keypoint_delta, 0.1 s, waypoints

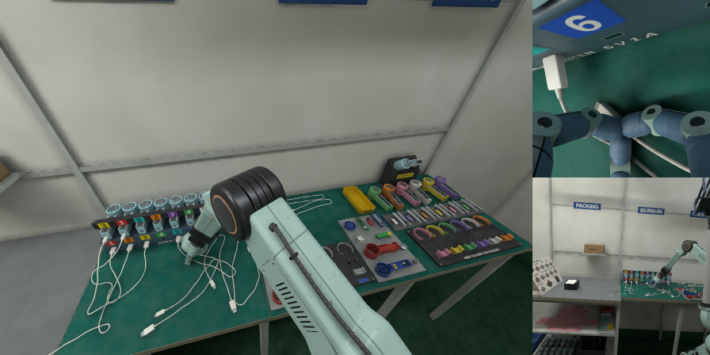R -303 723 488, -45 85 26, 73 52 -44, 0, tips 0 -7 131, 8 4 133, -8 4 133. Base. Camera 731, 0 59 81, 100 0 0

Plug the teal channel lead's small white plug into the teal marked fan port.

R513480493503503497496498501t500505497i491495493m509496494 B500500500
